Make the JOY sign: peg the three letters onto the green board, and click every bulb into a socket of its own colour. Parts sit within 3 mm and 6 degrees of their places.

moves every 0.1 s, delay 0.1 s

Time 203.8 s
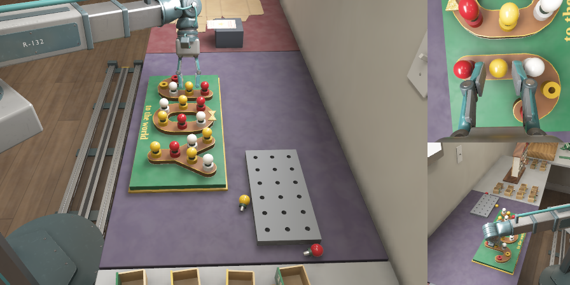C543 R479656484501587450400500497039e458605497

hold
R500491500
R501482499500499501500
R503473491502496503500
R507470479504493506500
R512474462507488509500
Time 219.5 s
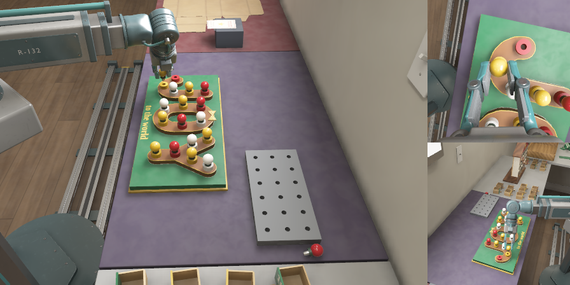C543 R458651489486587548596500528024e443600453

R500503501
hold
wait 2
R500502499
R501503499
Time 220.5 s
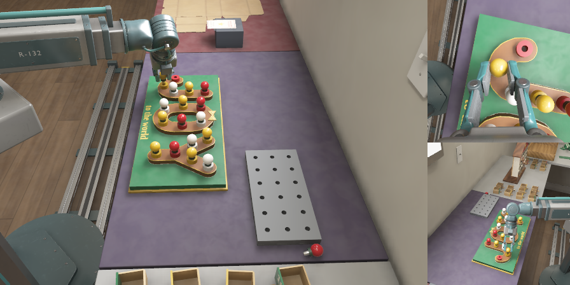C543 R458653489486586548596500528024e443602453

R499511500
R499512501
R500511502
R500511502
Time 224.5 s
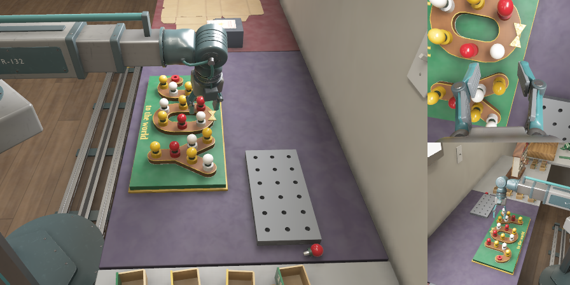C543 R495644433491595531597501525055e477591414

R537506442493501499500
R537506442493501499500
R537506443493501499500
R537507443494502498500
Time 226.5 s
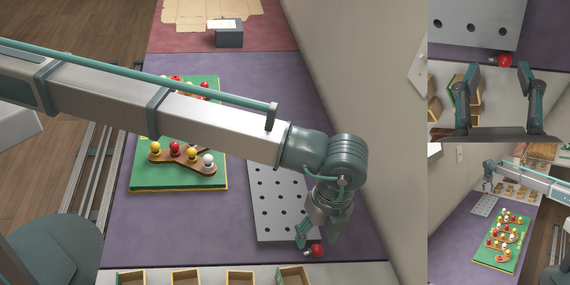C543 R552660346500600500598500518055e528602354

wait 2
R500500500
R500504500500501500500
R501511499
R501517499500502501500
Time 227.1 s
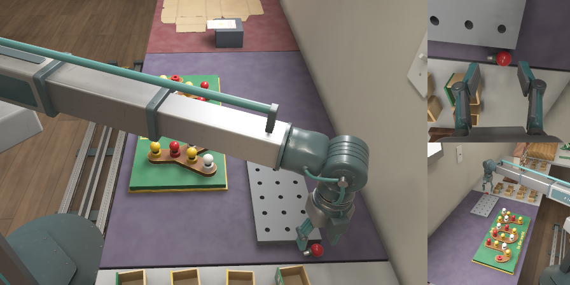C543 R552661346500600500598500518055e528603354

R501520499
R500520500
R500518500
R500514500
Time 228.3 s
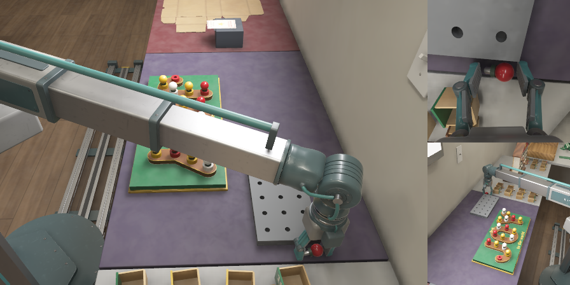C543 R552670346499600500599501516041e529611354

R500500500500500500490
R500500500500500500490
R500500500500500500490
hold
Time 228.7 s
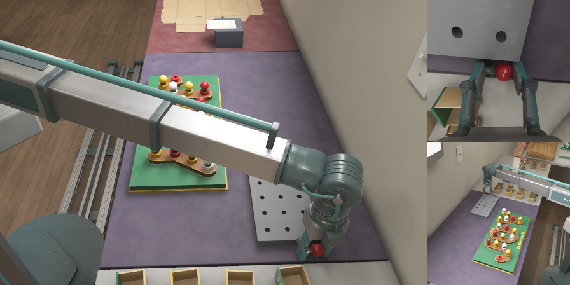C543 R552670346499600500599501516040e529611354

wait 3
R500494500
R499488501500499500500
R492478506500494500500
R482472512500488500500
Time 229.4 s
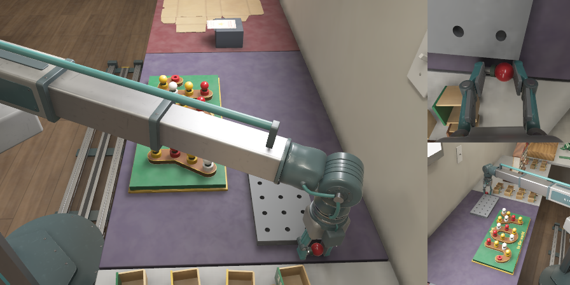C543 R552668346499600500599500517040e528608355

R467474522500481500500
R455482530500476500500
R447492536500473500500
R444499538500472500500
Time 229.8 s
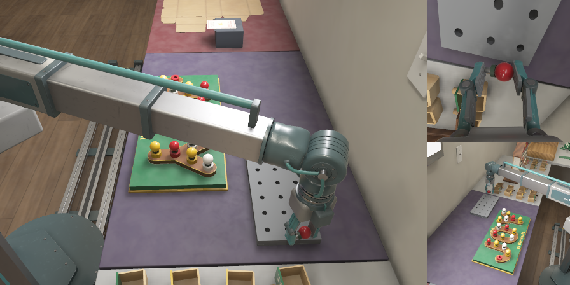C543 R538659355500600500590500543040e515601363

R443505539500472500500
R444510538500472500500
R448513535500473500500
R454516531501476500500
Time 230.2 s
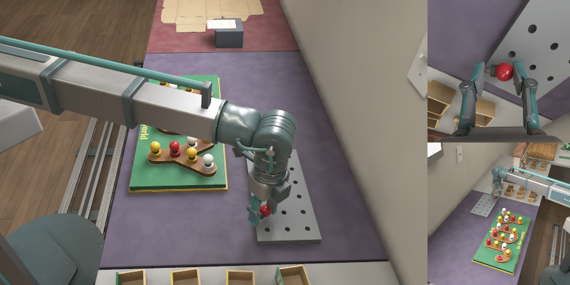C543 R519662368500600499572500570040e495603375

R464518524501481500500
R475519517501487500500
R487516509500493500500
R494512504
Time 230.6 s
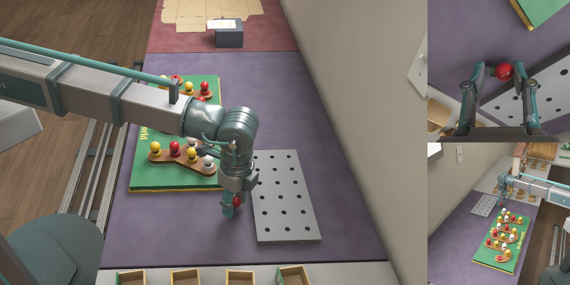C543 R509667375500600500558500581040e484609381

R499506501
R500503500
hold
hold
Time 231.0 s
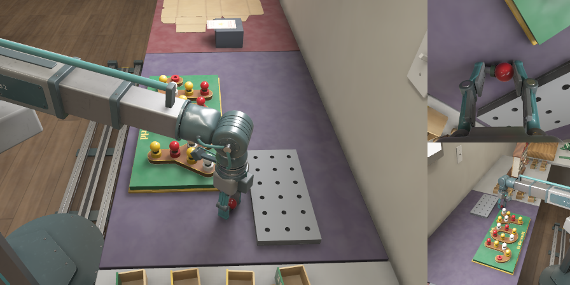C543 R508670375500600500557500582040e484610382

hold
R500500500500500500515
hold
hold
hold
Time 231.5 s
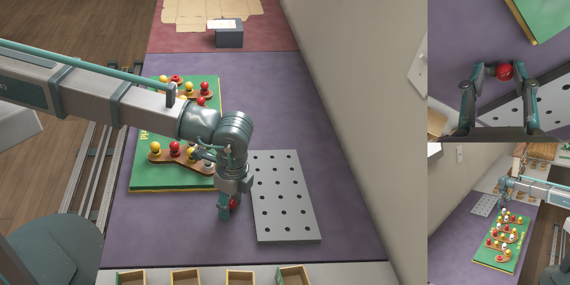C543 R508670375500600500557500582050e484610382

hold
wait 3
R500492500
R500484500500501501500
R500480500497506502500
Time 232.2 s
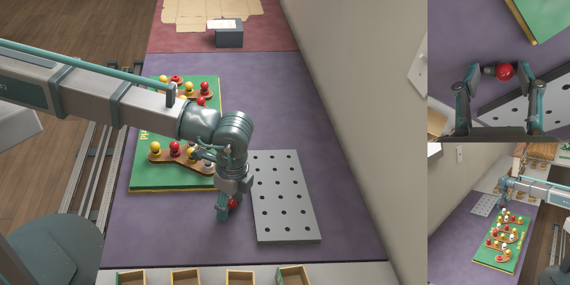C543 R508669375500600500557500582055e484608382

R500483500494513503500
R501488501491520505500
R501491501488525506484
R501491502486528505500
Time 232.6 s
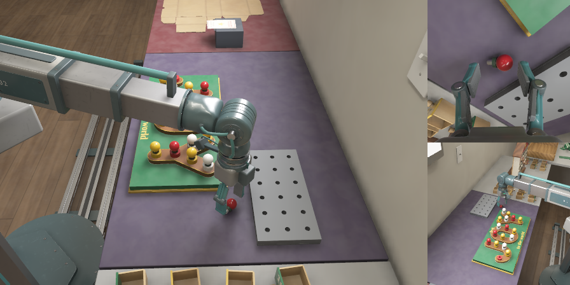C543 R508663375494599492572510569055e487604386

R501492502485530504500
R501492502484530503500
R502492502484529503500
R502492502483529502500
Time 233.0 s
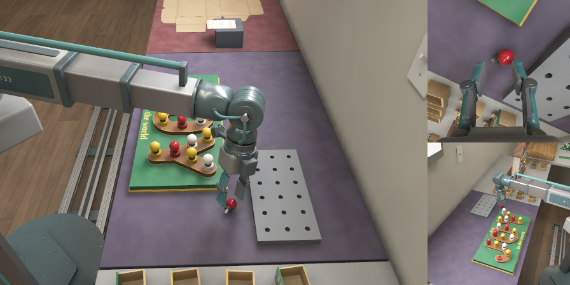C543 R509660376486597479589522541039e493603393

R502492503482528500500
R502492504481528499500
R502492504480527498500
R503493504479527497500
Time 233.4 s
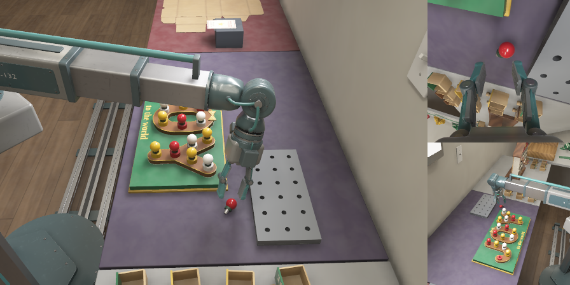C543 R509657377476591465596527504039e499604401

R504494505479526496500
R504497506479525495500
R504500507478524495500
R503504505479522494500
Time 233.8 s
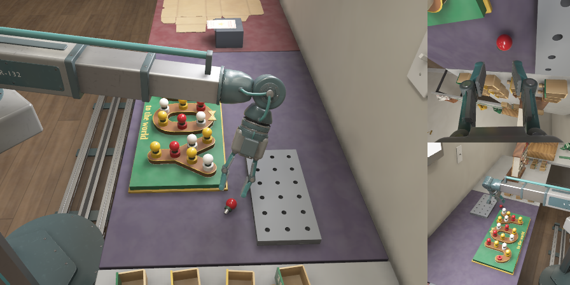C543 R511656379467580451592517465039e505608409

R503506504480520494500
R501507502484515495500
R501507501489511496500
R500506501494506498500
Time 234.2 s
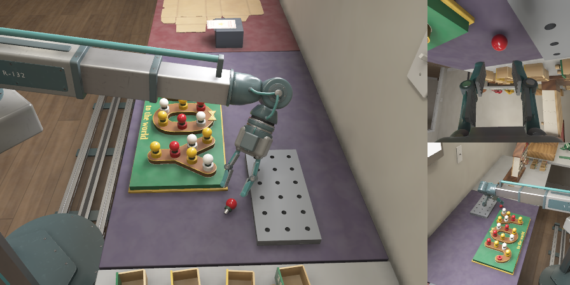C543 R511658380461572442584502445039e509614414

hold
R500501500
hold
hold
R499506498
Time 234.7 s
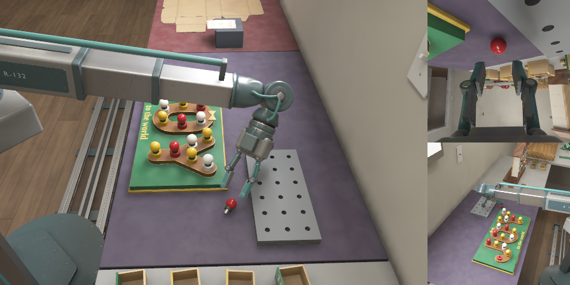C543 R511659380460571442582500443039e509615414

R497513496
R496519494
R496520494
R497518495
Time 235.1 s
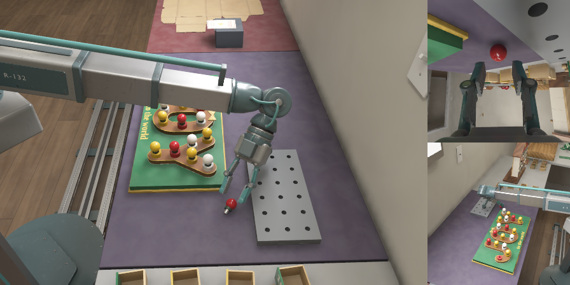C543 R510664378460571442582500443039e508619412

R497515497
R498510498
R498507498
hold
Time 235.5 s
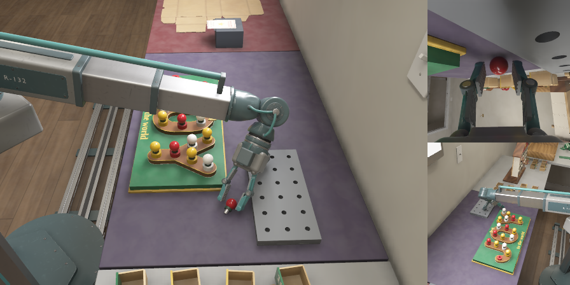C543 R510668377460571442582500443039e508623412

hold
hold
R500500500500500500461
hold
hold
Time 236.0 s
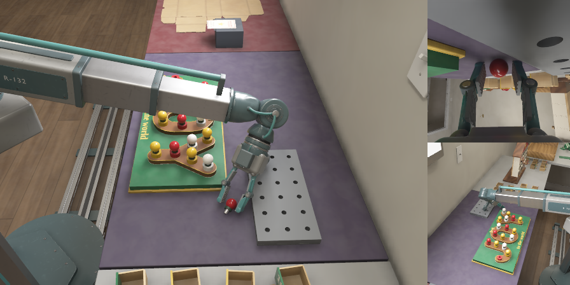C543 R509668377460571442582500443032e508623411

hold
hold
hold
hold
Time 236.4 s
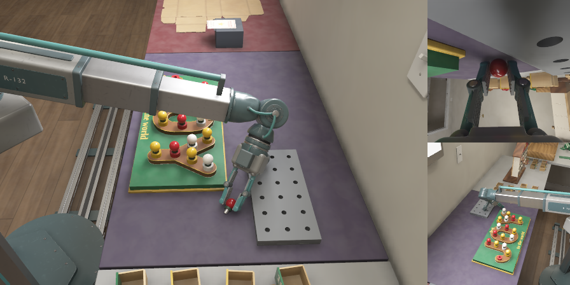C543 R509668377460571442582500443025e508623411

hold
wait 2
R500491500
R500482501
R499469504503500499500
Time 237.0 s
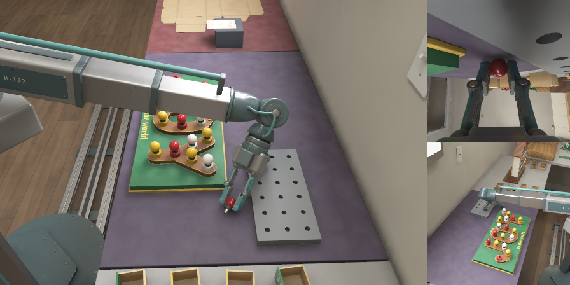C543 R509666377460571442583500444025e508621411

R497461510507499498500
R492456523512498496500
R487455536516497495500
R482460549517497495500
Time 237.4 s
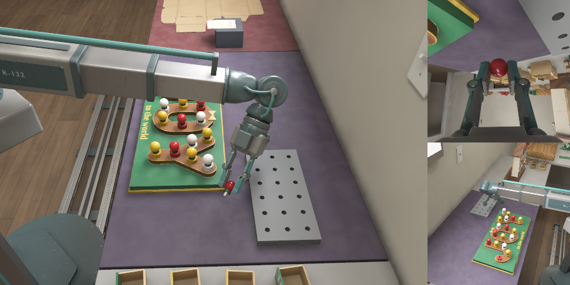C543 R507650386465580452584504446025e503605413

R480467556518497495500
R479476560518497494500
R478482563519497494500
R477486565518497493500
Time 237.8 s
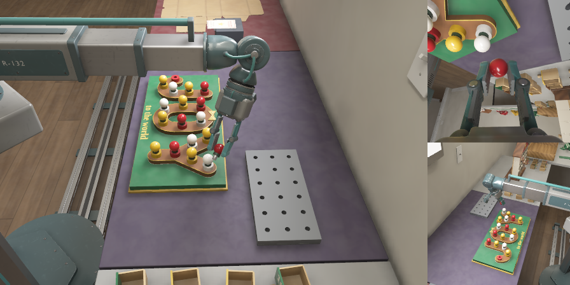C543 R499642406473591469587509451025e491591422

R477489566518496493500
R477493566518496493500
R477495567519496493500
R477497567519496492500
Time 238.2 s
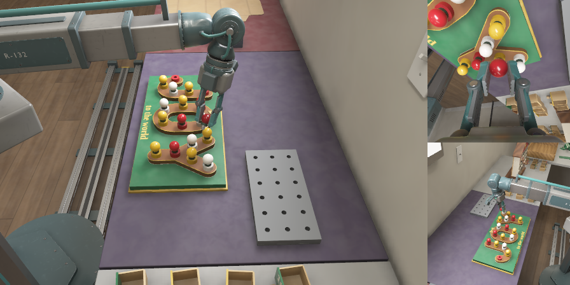C543 R492639426480597485589511456025e478585432

R477499567518496492500
R477501567518496492500
R477503567518496492500
R477505567518497491500
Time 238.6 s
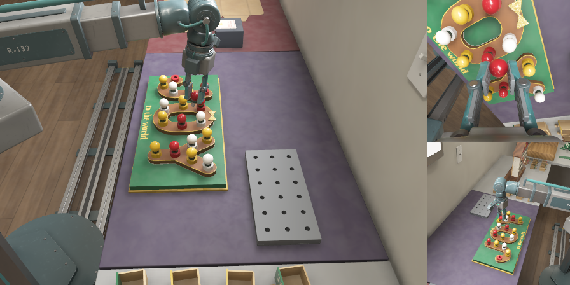C543 R483639452491599507593511464025e465584442

R477506567518497491500
R477508566518496491500
R477510566518496491500
R477512566518496490500
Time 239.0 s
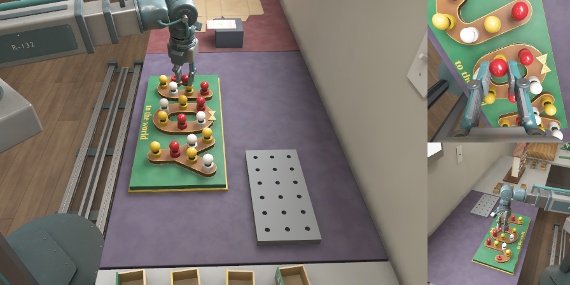C543 R476641472500597525595508470025e452587450

R478514565517497490500
R480516560516497490500
R482519553514497491500
R487520540511498493500
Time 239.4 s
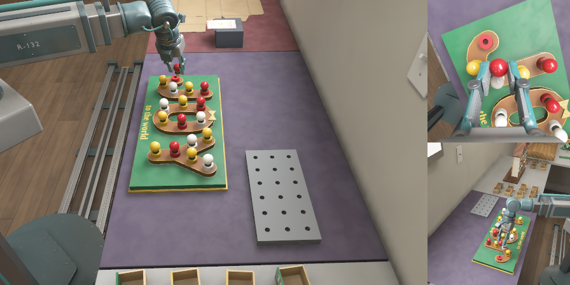C543 R468647494510589544597502475025e440594458

R491520527508498495500
R496514514505499497500
R498508506
hold
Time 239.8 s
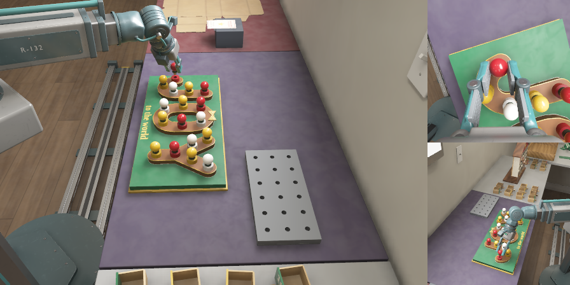C543 R466651500512586549597500477025e436600461

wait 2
R500501500
R500503500
R500505500
R500507500
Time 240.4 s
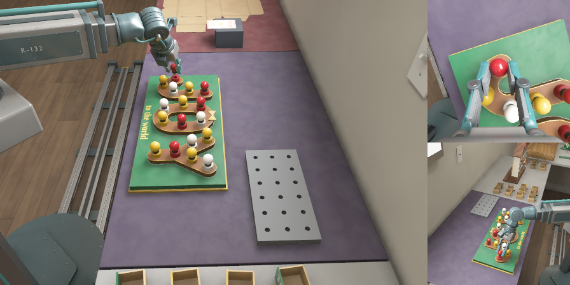C543 R466652500512586549597500477025e436601461

R500509500
R500511500
R500512501
R500512501
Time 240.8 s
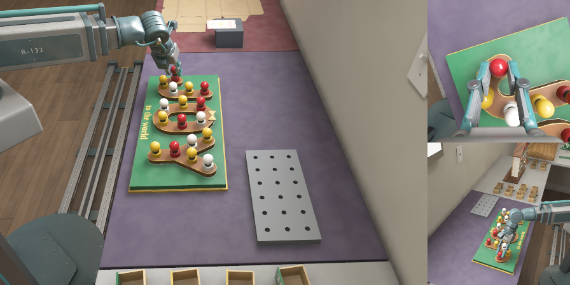C543 R466655500512586549597500477025e436604461

R501510502
R501511502
R501512502
R501511502
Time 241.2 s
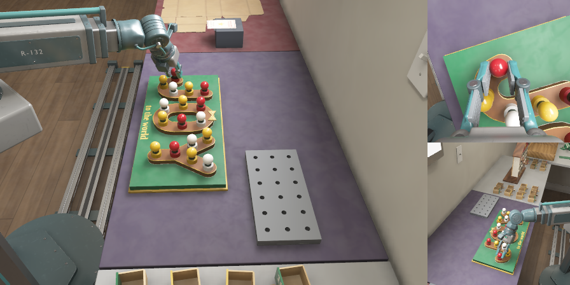C543 R466656500513585551597500476025e436605461

R501507501
R501504501
R500501500
R500498500
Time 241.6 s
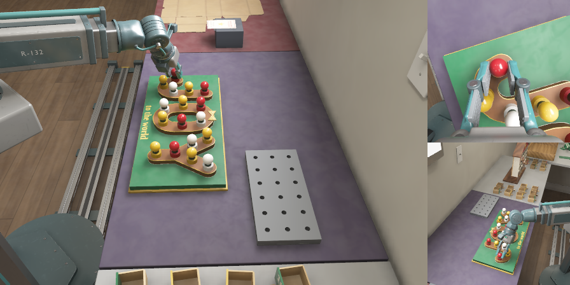C543 R466656500512586550597500476025e436605461

hold
hold
hold
hold
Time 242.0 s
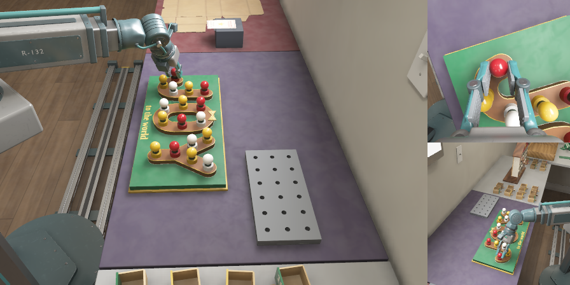C543 R466656500512586549597500477025e436604461

hold
R500500500500500500514
R500501500
hold
hold
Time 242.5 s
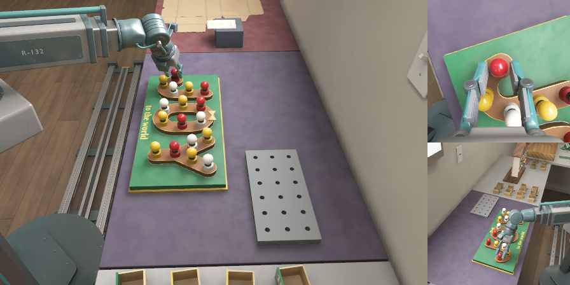C543 R466656500512586549597500477039e436604461

hold
hold
R500491500
R500482500
R500472499497500501500
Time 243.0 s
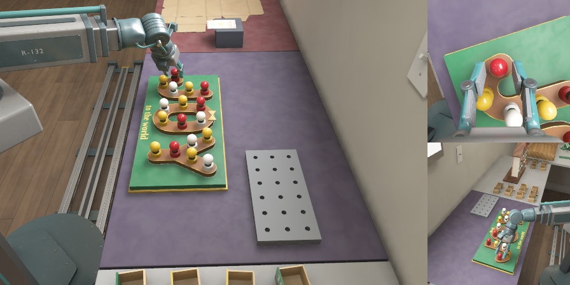C543 R466654500512586549597500476039e436602461

R500467499493500502500
R500461500489500503500
R500456500487500503540
R500455500486500503540
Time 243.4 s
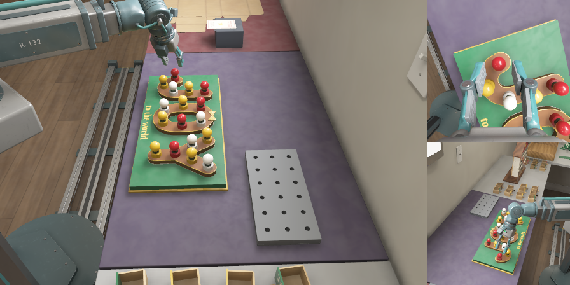C543 R466639499509592538597500477039e438590465

R500458499487500503540
R500470499489500503540
R500483499492500503540
R500493499496500502536
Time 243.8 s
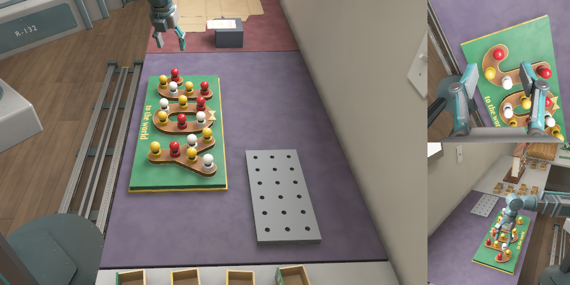C543 R466629499507596527597500476074e440578471

hold
hold
hold
hold
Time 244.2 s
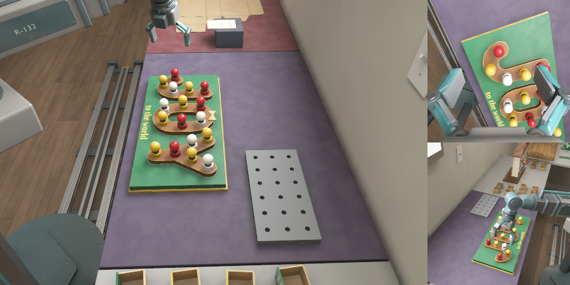C543 R466629499506596526597500476096e441578472

hold
hold
hold
hold
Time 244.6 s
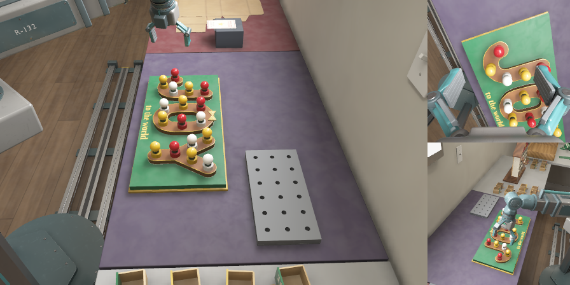C543 R466629499506596526597500476096e441578472

hold
hold
hold
hold
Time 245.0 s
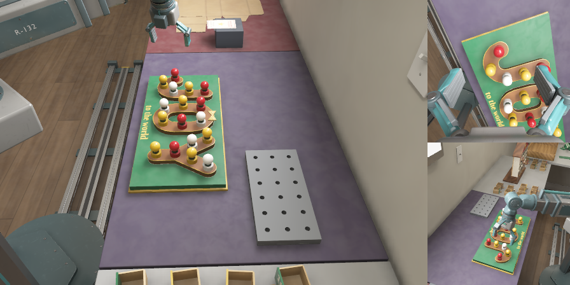C543 R466629499506596526597500476096e441578472

done
